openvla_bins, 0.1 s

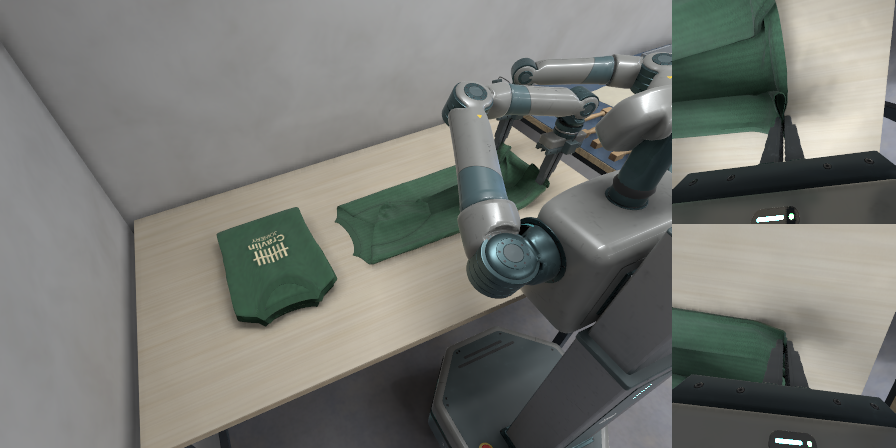R 573 -279 1356, -2 72 69, 93 -24 28, 5. L 652 -140 1212, -2 72 69, 93 -24 28, 4. Base. Camera 897, -9 -69 -72

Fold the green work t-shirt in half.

121 122 119 128 129 127 0 121 122 119 129 129 127 0 128 128 128
